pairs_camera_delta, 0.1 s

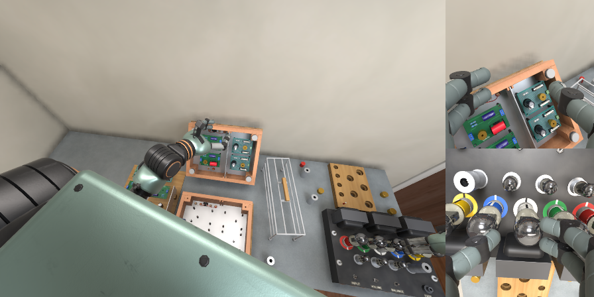R 628 324 598, 0 56 83, -100 -2 1, 40, tips 0 -29 145, 12 28 146, -12 28 146. L -15 -59 630, 57 -39 72, 76 59 -28, 59, tips 0 39 146, 12 -37 147, -12 -37 147. Base. Camera 1681, 0 -56 -83

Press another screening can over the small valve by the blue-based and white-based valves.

R: position x=-48 y=-40 z=+29 rotation rx=-0.1 ry=-2.3 rz=-2.3 grip=+1 thumb thumb_x=+0 thumb_y=+0 thumb_z=+0 index index_x=+0 index_y=+0 index_z=+0 middle middle_x=+0 middle_y=+0 middle_z=+0 | L: position x=+0 y=+0 z=+0 rotation rx=-0.1 ry=+0.0 rz=+0.0 grip=+1 thumb thumb_x=+0 thumb_y=+0 thumb_z=+1 index index_x=+0 index_y=+0 index_z=+0 middle middle_x=+0 middle_y=+0 middle_z=+0 | base forward=+0 left=+0 turn_left=+0.0
